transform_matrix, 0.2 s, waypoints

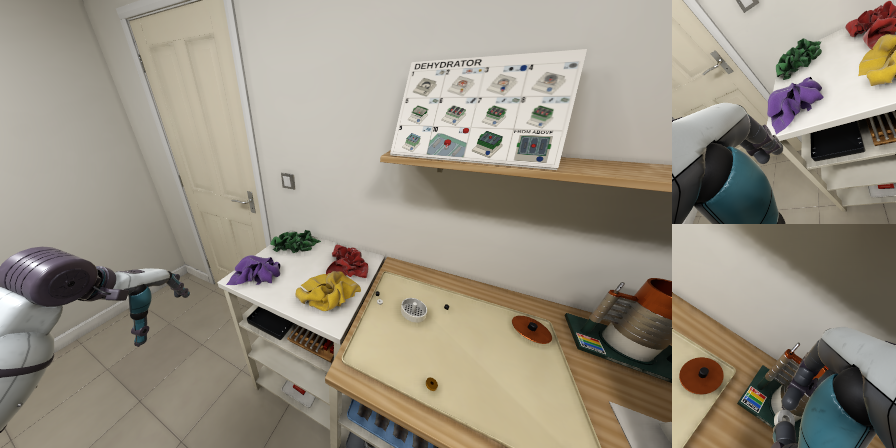R 613 -609 296, -2 1 -100, 98 -20 -2, 6, tips 25 38 134, 27 74 136, 9 55 79. L 418 551 211, 0 0 -100, -98 -18 0, 119, tips 21 14 152, 30 -130 154, 6 -130 154. Base. Camera 137 23 682, 86 22 -47, 25 -97 0
right matrix: 0.200 0.979 -0.021 0.613 0.980 -0.200 0.013 -0.609 0.008 -0.023 -1.000 0.296; gripper: 0.006; thumb: 0.025 0.038 0.134; index: 0.027 0.074 0.136; middle: 0.009 0.055 0.079
left matrix: 0.176 -0.984 0.001 0.418 -0.984 -0.176 0.004 0.551 -0.003 -0.002 -1.000 0.211; gripper: 0.119; thumb: 0.021 0.014 0.152; index: 0.030 -0.130 0.154; middle: 0.006 -0.130 0.154
base: 0.000 0.000 0.000

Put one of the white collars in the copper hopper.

right matrix: 0.217 0.976 -0.009 0.640 0.976 -0.217 0.003 -0.661 0.001 -0.010 -1.000 0.295; gripper: 0.000; thumb: 0.024 0.044 0.132; index: 0.028 0.068 0.134
left matrix: 0.176 -0.984 0.001 0.418 -0.984 -0.176 0.004 0.551 -0.004 -0.001 -1.000 0.212
